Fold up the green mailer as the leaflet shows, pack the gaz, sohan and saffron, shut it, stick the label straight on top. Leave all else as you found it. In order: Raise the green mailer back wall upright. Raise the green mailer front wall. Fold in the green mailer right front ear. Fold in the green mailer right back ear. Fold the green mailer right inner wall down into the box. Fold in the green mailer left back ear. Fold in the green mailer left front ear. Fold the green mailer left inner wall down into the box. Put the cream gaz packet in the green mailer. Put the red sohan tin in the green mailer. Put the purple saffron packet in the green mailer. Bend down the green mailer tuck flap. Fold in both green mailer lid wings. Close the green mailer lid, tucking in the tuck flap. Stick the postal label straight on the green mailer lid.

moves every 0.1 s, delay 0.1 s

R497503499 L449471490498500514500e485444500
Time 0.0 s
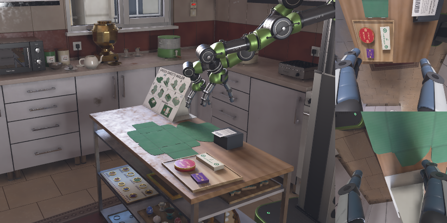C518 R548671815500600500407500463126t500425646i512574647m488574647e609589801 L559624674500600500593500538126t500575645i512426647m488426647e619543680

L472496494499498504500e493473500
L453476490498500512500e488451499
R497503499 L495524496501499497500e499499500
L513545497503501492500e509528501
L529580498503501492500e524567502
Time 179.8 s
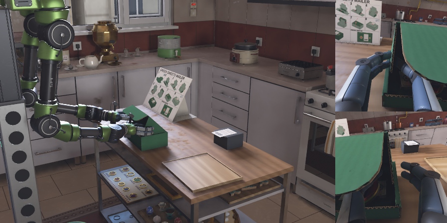C518 R476675718587517546547500412040t500472645i512529646m488528646e376634629 L451674765587517546547500412000t500509644i512494644m488494645e321634734

R495502497
R484501491
R472500485
R464499482
R461496480
R459492478
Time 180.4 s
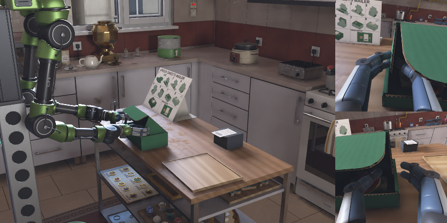C518 R467674714587517546547500412040t500471645i512528646m488528646e369631621 L451674765587517546547500412000t500508644i512494644m488494645e321634734

R461486480498498500500
R465481485493496499500
R474480494488494498500
R485482502484492497500 Lm500512493
R494485509481490496500
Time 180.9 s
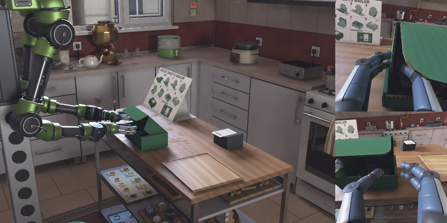C518 R453669708586520548549495413040t500471645i512528646m488528646e362626610 L451674765587517546547500412000t500508644i512494644m488494645e321634734

R500487513479489496500
R502488515478489496500 L501504500
R503490515477490496500
R503491514477490496500
R503491514477490496500
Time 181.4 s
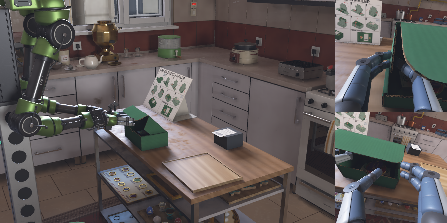C518 R451663713579530553561468428040t500471645i512528646m488528646e364626611 L451674765587517546547500412000t500508644i512494644m488494644e321634734

R503491514477490496500
R503491514477490497500
R503490515477490497500
R503490515477489497500
R503490515477489496500
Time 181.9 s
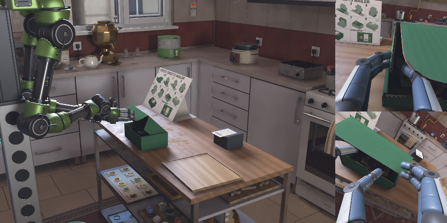C518 R451659718574541554567447448040t500471645i512528646m488528646e370630615 L451674765587517547547500412000t500508644i512494644m488494644e321634734

R502490515477489496500
R502490516477490496500
R502490516477490497500
R502490516477490497500
R502490516477489497500
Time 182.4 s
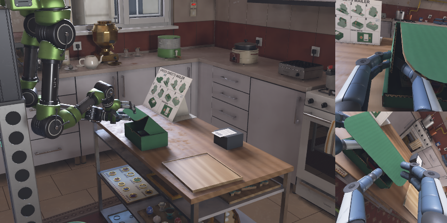C518 R451655724569552550569432476040t500471645i512528646m488528646e381634625 L451674765587517547547500412000t500508644i512494644m488494644e321634734

R501490517477489496500
R502490517477489496500
R501490518478489496500
R501490518479490495500
R503492522483490495500
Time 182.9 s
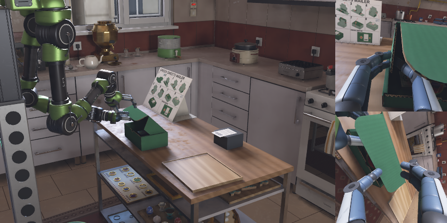C518 R451651730565563542566426508040t500471645i512528646m488528646e392637640 L451674765587517547547500412000t500508644i512494644m488494644e321634734

R505495529487492495500
R508500534491494497500
R509506534493497499500
R509512528494499501500
R508517519495500502500
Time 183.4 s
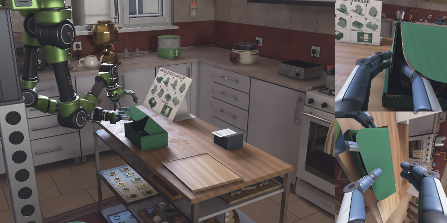C518 R453649742565567537560425529040t500471645i512528646m488528646e400636657 L451674765587517547547500412000t500508644i512494644m488494644e321634734

R507518510496500502500
hold
hold
Rt500498501
R502503501
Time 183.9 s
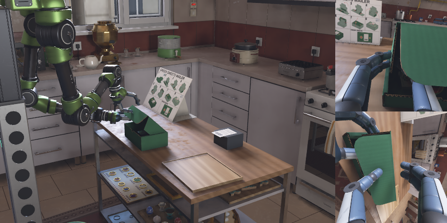C518 R454653745564569534561428532039t500472645i512528646m488528646e401635660 L451674765587517546547500412000t500508644i512495644m488494644e321634734

hold
hold
Rt500498501
Lt500491496i500508497m500508496
Lt500499500i500501500m500501500
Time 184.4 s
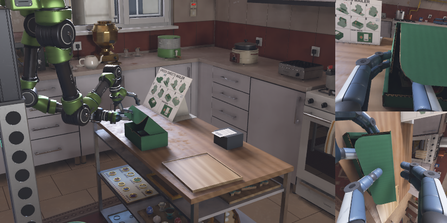C518 R454653745564569534561428532040t500472646i512528646m488528646e401635660 L451674765587517546547500412000t500508644i512495644m488493644e321634734

Rt500498500 Lt500501500i500499500m500499500
Rt500498500 Lt500503500i500498500m500497500
Rt500498500 Lt500504500i500497500m500497500
Lt500506500i500493500m500494500
Lt500506501i500491501m500493501
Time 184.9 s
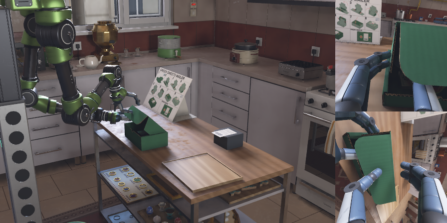C518 R454654745564569534561428532041t500471646i512528646m488528646e401635660 L451675765587517546547500412005t500512644i512491645m488490645e321634734

Lt500505501m500494501
Lm500496501
Lt500502501i500498501
Lm500498501
hold
L496502497
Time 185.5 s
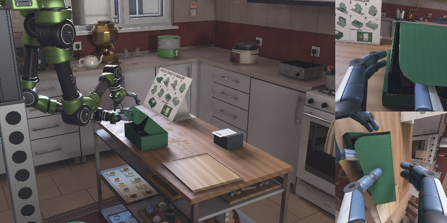C518 R454653745564569534561428532041t500470646i512528646m488528646e401635660 L451675765587518546547500412019t500519646i512482646m488483647e321634734

Rt500499500 L484503491
L472504487
L463504487
L462503497500501500500
L468502515500503501500
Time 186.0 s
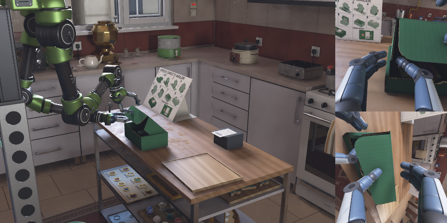C518 R454654745564569534561428532041t500470646i512528646m488528646e401635660 L441675761587518546547500412019t500519646i512482646m488482647e312631732

L479501527500508503500
L493501528500514507500
L503503522500519510500
L509504516500522512500
L512504513500523513500
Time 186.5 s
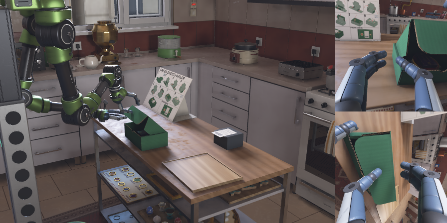C518 R454654745564569534561428532041t500470646i512528646m488528646e401635660 L437675769592524530530503405019t500519646i512482646m488482647e319632723

L513504511500523513500
Rt500501500 L514503510500523513500
L514503510500523513500
L514502510500523513500
L515502510500523513500
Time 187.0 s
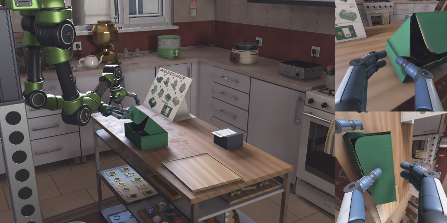C518 R454654745564569534561428532040t500471645i512528646m488528646e401635660 L441676772593538504502506400019t500519646i512482646m488482647e331636730

L516501510500524513500
L516501510500524513500
L517502510500524513500
L520503509500524513500
L524504506500521511500
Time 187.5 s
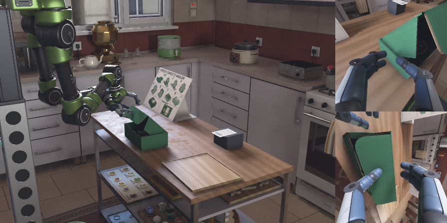C518 R454654745564569534561428532040t500471645i512528646m488528646e401635660 L447676775580554474467503406019t500519646i512482646m488482647e351636749

Rt500499500 L529508502500515508500
L527512499
L520517498
L511517499500501501500
hold
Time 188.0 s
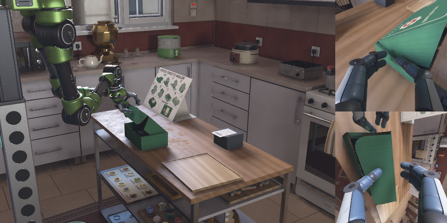C518 R454654745564569534561428532040t500471645i512528646m488528646e401635660 L455679775572559463455500411019t500519646i512482646m488482647e361633757

hold
Lt500501500
hold
hold
Lt500501501
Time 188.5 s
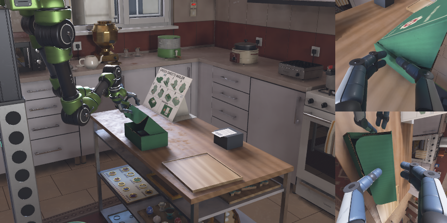C518 R454654745564569534561428532041t500471645i512528646m488528646e401635660 L455680775572558462454500411020t500519645i512482646m488482647e363633758

hold
hold
R506505503 Lt500501502
R511510506499500500500
R515515508499500501500
R516520508
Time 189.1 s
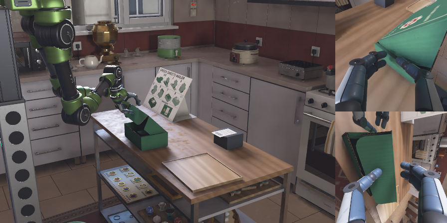C518 R456655746564570534562428532041t500470645i512528646m488528646e402635661 L455679775572558462454499411019t500519645i512482646m488482647e363633759

R511523505
R503525501501500498500t500500501
R496525497503500495500
R491526495505500491500
R489526494506499489500
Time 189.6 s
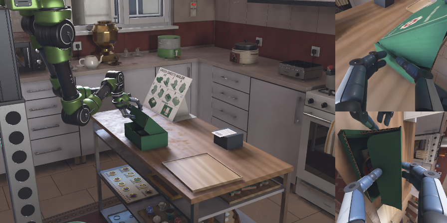C518 R456663746566567535559426531041t500471646i512529646m488529647e400635658 L455679775572558462454499411020t500519646i512482646m488482647e363633759

R489527494507499487500
R490527495507499487500
R491527495506500488500
R493523496505500491500i500498501
hold
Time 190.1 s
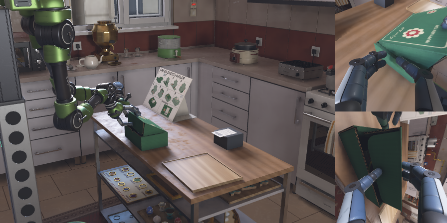C518 R452672744575552540546415524042t500471646i512529647m488529647e395637647 L455679775572558462454499411020t500519646i512482646m488482647e363633759

R500509500m500498500
Ri500497500
Rt500500499i500497499m500497499
hold
Rt500501499i500497499m500497499
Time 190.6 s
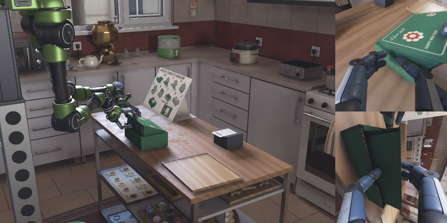C518 R452673743577550541544413523042t500470646i512529647m488529647e394637645 L455679775572558462454499411020t500519646i512482646m488482647e363633759

R502503501i500497499
R501503501498500503500t500496500i500502499m500502500
R499504499495500509500t500495500i500503499m500503500 L503511500
R497506498492500515500t500495500i500504500m500504500
R495508497490500518500t500496500i500503500m500503500
R494513497491500517500
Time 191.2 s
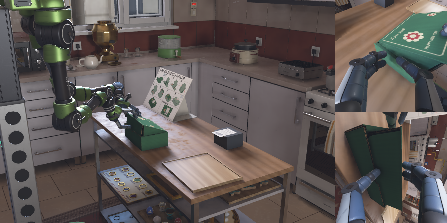C518 R451674743573556539550417526049t500467645i512532646m488532647e395637647 L455679775572558462454499411020t500519646i512482646m488482647e363633759

R494520497
R495524497t500501501
R496526498i500497500m500497500
R497526499t500502500
R498525499
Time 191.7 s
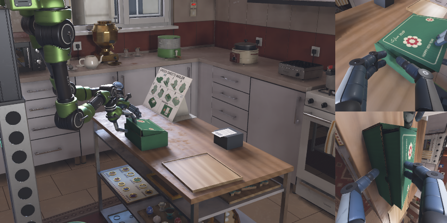C518 R448681741564569534561428532053t500465646i512535647m488535647e396637650 L455679775572558462454499411020t500519646i512482646m488482647e363633759

R499521500i500496500m500496500 L502505501
R500515500 L502492504
R500503499m500496499 L504476509
R498485496i500496499m500496499 L509459516502497499500
R499469486m500496499 L511456518t500499499
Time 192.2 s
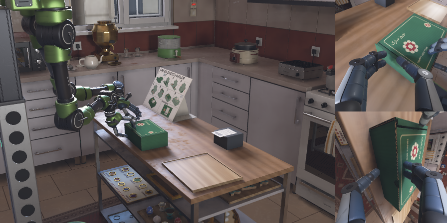C518 R447686741564569534561428532050t500466645i512533647m488533647e396637649 L456676777572559463455500411021t500520647i512482646m488482647e363633759

R504461469i500499500m500499500 L509468514501497499500
R511460452i500502500m500501500
R517462440
R517467444i500502500m500502500
R512479462
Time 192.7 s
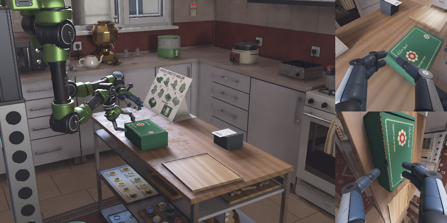C518 R449671727563570534562428532049t500466645i512533646m488532646e391637637 L458665781573559466457501410020t500519646i512482646m488482647e364632760

R506490481
R503498494
hold
hold
hold
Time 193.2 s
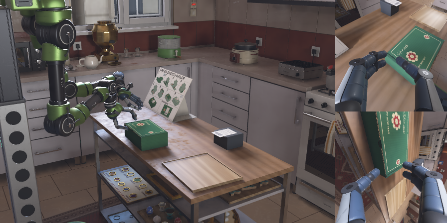C518 R451667719563569534561428532050t500466645i512533646m488533646e389636635 L458665781574559466457501410020t500519646i512482646m488482647e364632760

hold
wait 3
L502503500 B502500504
B508500517
B517499536
L503504502500500500500 B525499551
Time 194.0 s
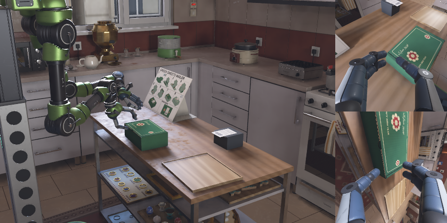C518 R451666723563569536560428534050t500466645i512533646m488533646e394636638 L456665784575559468460501408020t500519646i512482646m488482647e363632762

L504504503 B528499558
B527499555
B521499544
B512499525
hold
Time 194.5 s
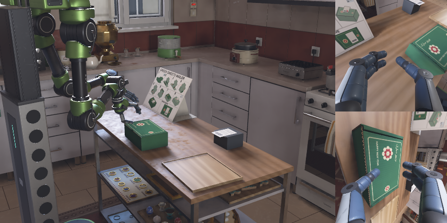C518 R455667747555570546554428544050t500466645i512533646m488533646e411636651 L449666809579559482477501403020t500519646i512482646m488482647e360632768

hold
hold
hold
hold
hold
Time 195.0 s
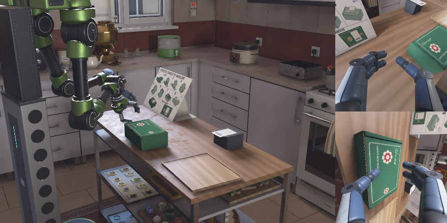C518 R453667747555569547553428544050t500466645i512533646m488533646e411636651 L447665808579558483477502403020t500519646i512482646m488482647e360632768

hold
hold
R504501498t500501500 L501501498500499501500t500501500i500499500m500499500
R523502493501501498500t500509500i500491500m500492500 L507500489499495505500
R544503486502502497500t500512500i500489500m500489500 L513499479497489510500
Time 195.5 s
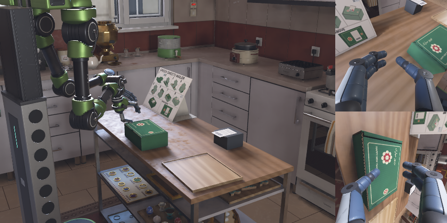C518 R454667747555569547553428544049t500467645i512533646m488533646e411636651 L448665808579559483478501402020t500520646i512482646m488482647e360632767

R561503480503504495500t500512500i500489500m500489500 L517497470495485514500i500499500
R569503475504504494500t500502499i500499500m500499500 L518496465495482516500
R571503474504504494500t500509497i500493499m500493499 L518495463495482516500
R572503474504504494500t500501500i500499500m500499500 L518495463495481516500
R572503475504504494500t500508498i500494499m500494499 L519495463494481516500
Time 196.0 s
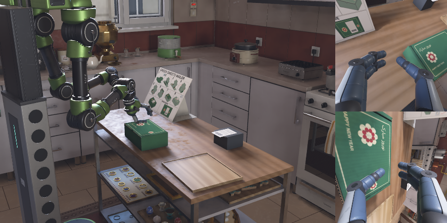C518 R477667739561564547550423539024t500480644i512521646m488522646e408636652 L453663797569572495499494400022t500520646i512481647m488481647e357635758

R572503475504505493500t500499502i500499501m500499501 L519496464494481516500
R572504475503505493500t500503499i500497499m500497499 L519496464494482516500
R572504475503505493500t500509497i500492498m500492498 L518496464494482516500
R572504475503505494500t500498501i500500501m500500501 L519496463494482516500
R572504474504505494500 L519496464494481516500
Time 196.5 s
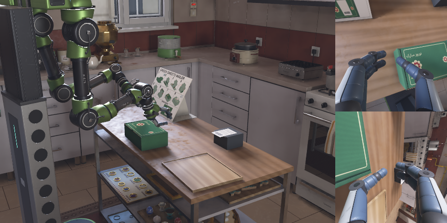C518 R502667730568557547546418533016t500485643i512517645m488517645e411637657 L459662784553585503523490403022t500520646i512481647m488481647e358635755

R572504474504505494500 L519496464495481516500
R572504474504504493500i500502500 L519496464495481516500
R572503475504504493500 L519496464495482516500
R572503475503504494500 L519496464494482516500
R572503475503505494500 L519496464494482516500
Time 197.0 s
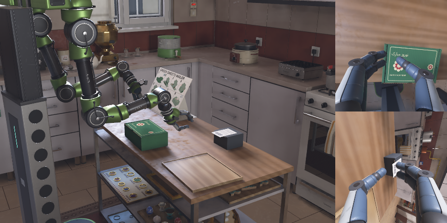C518 R530668720575548546541412525021t500480645i512519647m488519647e421637664 L465660770532594508548491413022t500520646i512481647m488481647e365634753

R569503476503505494500 L519496466495482515500
R551503483 L514498475496487511500
R530502490
hold
hold
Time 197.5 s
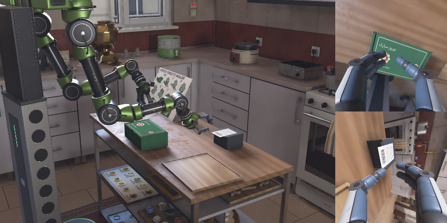C518 R554668711580541544536409520022t500480645i512519646m488519647e436634667 L471658758513599507566497425022t500520646i512481647m488481647e375631752

hold
R501502502500500500500
hold
hold
R504518506506499491500
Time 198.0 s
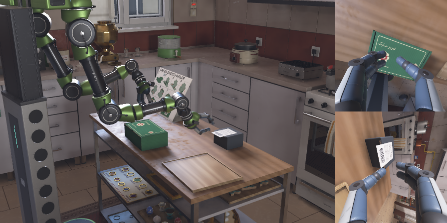C518 R554668711580541544536409520022t500480645i512519646m488519647e436634667 L471658757513599506566496425022t500520646i512481647m488481647e375631752

R507532510511499481500
R509546513515498473500
R511547514516499471500
R515539513513499476500
R520528513508500484500
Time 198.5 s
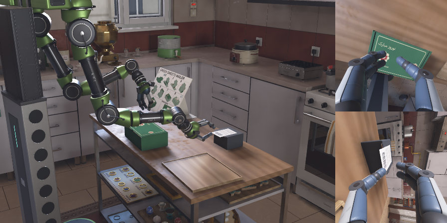C518 R557679715586512550511401506022t500480646i512519646m488519647e435634666 L471658757513599506566496425022t500520646i512481647m488481647e375631752

R524517514504501491500
R525510514
R518506511
R511504508500500500500
hold
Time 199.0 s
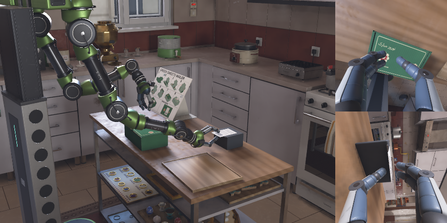C518 R565684719587500550500400500022t500480646i512519646m488519647e445631670 L471658758513599506566496425022t500520646i512481647m488481647e375631752

hold
hold
hold
hold
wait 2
R501503502
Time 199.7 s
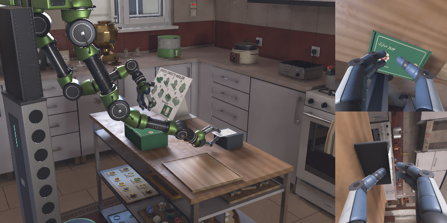C518 R565684720587500550500400500022t500480646i512519646m488519647e446631670 L471658757513599506566496425022t500520646i512481647m488481647e375631752

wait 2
Rt500505500i500496500m500494500
hold
Rt500505500i500496500m500494500
Rt500505500i500495500m500494499
Rt500505500m500494500
Rt500505500i500495500m500494500
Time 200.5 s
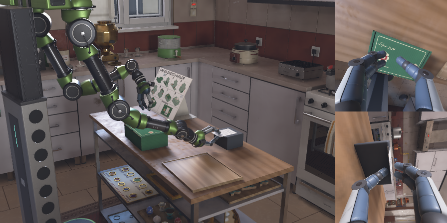C518 R565684720587500550500400500011t500486646i512515646m488512647e446631670 L471658757513599506566496425022t500520646i512481647m488481647e375631752

Rt500505500i500495500m500495500
Rt500505500i500495500m500495500
Rt500504500i500495500
Rt500501500i500495500m500499499
Rt500505498i500497499m500495498
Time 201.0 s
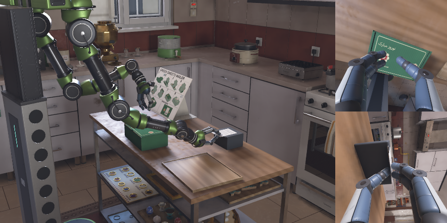C518 R565684720587500550500400500000t500492646i512508647m488507648e446631670 L471658757513599506566496425022t500520646i512481647m488481647e375631752

Rt500513493i500492496m500489494
Rt500520489i500487493m500483492
Rt500521488i500486492m500482491
hold
R501500502499500503500 Li500501500
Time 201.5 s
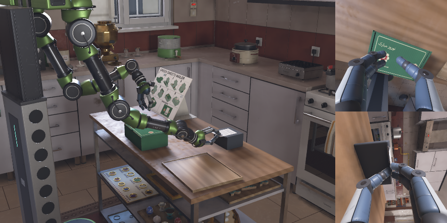C518 R565684720587500550500400500000t500494645i512506646m488506647e446631670 L471658757513599506566496425022t500520646i512481647m488481647e375631752

R501495502496500507500
R502490502494500511500
R502485502492500513500
R502479502493500512500
R502472502
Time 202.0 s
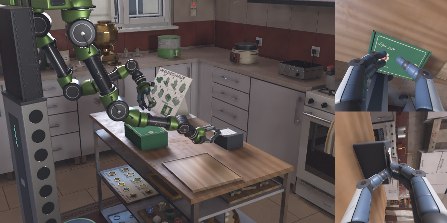C518 R565681720586510550509401505000t500494645i512506646m488506647e444631670 L471658757513599506566496425021t500520646i512482646m488481647e375631752

R500464501
R498457501500500499500
R486460504501501497500
R468469509502501496500
R450483513502502497500
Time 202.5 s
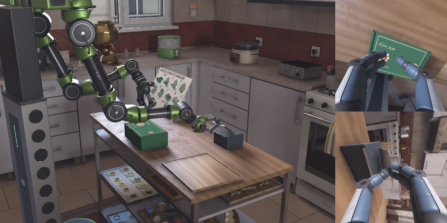C518 R565668721585517549515401508000t500494645i512506646m488506647e441632669 L471658757513599506566496425021t500520646i512482646m488481647e375631752

R437493516501502498500
R431500517
R428503518500502499500
R428504517
R427504515500502500500
